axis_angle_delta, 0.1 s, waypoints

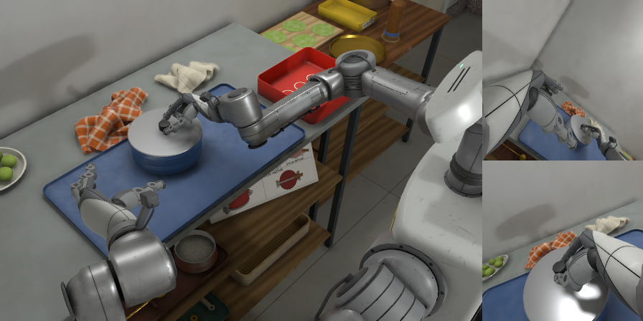R 766 -48 93, 51 61 -60, 77 -64 0, 12, tips 15 32 134, 17 71 135, 7 48 67, -11 47 60. L 536 295 326, 39 -87 -30, -91 -41 2, 104, tips 9 10 133, 25 -112 135, 6 -113 135, -11 -113 131. Base. Camera 27 688 966, 41 -59 -70, -82 -57 1

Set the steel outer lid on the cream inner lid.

right position: -0.1 0.0 -0.1; rotation: 0.24 -0.10 -0.96 0.9; gripper: 1.4; thumb: 0.0 -0.1 0.0; index: 0.0 0.1 0.0; middle: 0.0 0.0 0.0; ring: 0.0 -0.1 0.0
left position: 0.0 0.0 0.0; rotation: 0.54 -0.81 -0.22 0.1
base: 0.0 0.0 0.0
